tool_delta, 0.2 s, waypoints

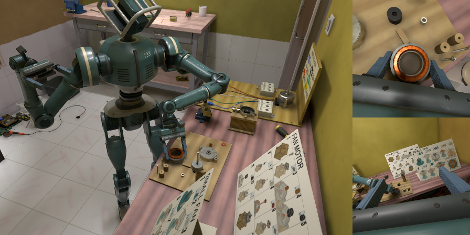R -427 424 826, 84 7 -53, -53 2 -85, 110. L 19 767 814, 21 83 -51, -92 -1 -39, 76. Base. Camera 804, 2 57 82, 100 -3 0

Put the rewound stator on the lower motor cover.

R500500500 L507500489500500500496 B500500500
